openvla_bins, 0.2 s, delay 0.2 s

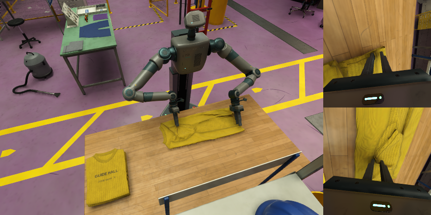R 130 143 1478, 18 93 33, 23 28 -93, 22. L 654 140 1462, 22 97 13, 19 9 -98, 22. Base. Camera 1248, -4 -66 -75

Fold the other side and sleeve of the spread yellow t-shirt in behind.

126 117 124 150 124 132 59 125 116 125 144 123 131 59 128 128 128
